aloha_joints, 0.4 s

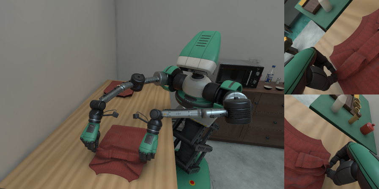R joints 108 14 -111 34 121 -52 -22, 752 -131 854, -6 -4 -100, 82 57 -7, 0, tips 15 40 123, 16 55 124, 7 45 62, -10 43 56, -22 42 51. L joints 119 25 -113 93 70 -75 97, 599 71 849, -7 -3 -100, -91 -41 8, 0, tips 15 -40 123, 16 -55 124, 7 -45 63, -10 -43 56, -22 -42 51. Torso joints 164. Base. Camera 988 438 1434, -63 -66 -42, -74 68 4
[2.084, 0.430, -1.976, 1.628, 1.227, -1.307, 1.694, 0.00, 0.015, -0.040, 0.123, 0.016, -0.055, 0.124, 0.007, -0.045, 0.063, -0.010, -0.043, 0.056, -0.022, -0.042, 0.051, 1.884, 0.248, -1.932, 0.587, 2.110, -0.907, -0.380, 0.00, 0.015, 0.040, 0.123, 0.016, 0.055, 0.124, 0.007, 0.045, 0.062, -0.010, 0.043, 0.056, -0.022, 0.042, 0.051, 0.164, 0.000, 0.000, 0.000]

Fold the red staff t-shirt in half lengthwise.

[2.082, 0.422, -1.994, 1.606, 1.245, -1.286, 1.680, 0.00, 0.016, -0.050, 0.119, 0.018, -0.045, 0.120, 0.007, -0.044, 0.063, -0.010, -0.044, 0.056, -0.021, -0.041, 0.051, 1.861, 0.201, -1.925, 0.505, 2.111, -0.931, -0.405, 0.00, 0.017, 0.048, 0.120, 0.018, 0.046, 0.120, 0.007, 0.045, 0.063, -0.011, 0.043, 0.056, -0.021, 0.041, 0.052, 0.163, 0.000, 0.000, 0.000]
